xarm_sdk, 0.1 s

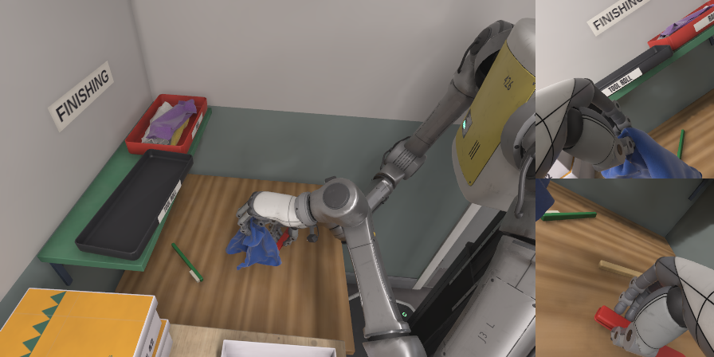R 495 28 52, 9 5 -99, 98 -19 8, 16, tips 16 36 134, 25 68 135, 6 68 134, -11 68 131. L 524 213 332, 38 -4 -93, -92 -14 -37, 0, tips 19 -50 131, 24 -64 136, 6 -61 135, -12 -57 131. Base. Camera 363 647 885, 22 -71 -66, -94 -33 4
right.set_servo_cartesian([495.2, 27.8, 51.9, 175.6, -3.8, 79.4])
right.set_gripper_position(130)
right.move_thumb(16.2, 35.9, 133.5)
right.move_index(24.7, 67.7, 135.1)
right.move_middle(6.1, 68.2, 134.4)
right.move_ring(-11.2, 67.7, 131.4)
left.set_servo_cartesian([524.2, 212.7, 332.2, -158.3, -5.0, -83.4])
left.set_gripper_position(0)
left.move_thumb(18.8, -50.1, 130.7)
left.move_index(24.2, -64.2, 135.5)
left.move_middle(6.1, -61.1, 134.5)
left.move_ring(-11.5, -57.5, 131.4)
base.move(0.0, 0.0, 0.0)

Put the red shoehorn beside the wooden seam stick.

right.set_servo_cartesian([521.5, 28.0, 58.5, 175.3, -4.2, 82.9])
right.set_gripper_position(6)
right.move_thumb(14.2, 46.1, 130.5)
right.move_index(23.8, 60.0, 132.9)
right.move_middle(6.0, 65.7, 133.4)
right.move_ring(-11.2, 66.5, 131.1)
left.set_servo_cartesian([524.3, 212.9, 332.2, -158.3, -5.0, -83.4])
left.move_thumb(19.8, -66.9, 122.7)
left.move_index(22.1, -47.1, 128.5)
left.move_middle(5.9, -54.3, 131.5)
left.move_ring(-11.5, -58.0, 131.3)
base.move(0.1, 0.0, 0.0)
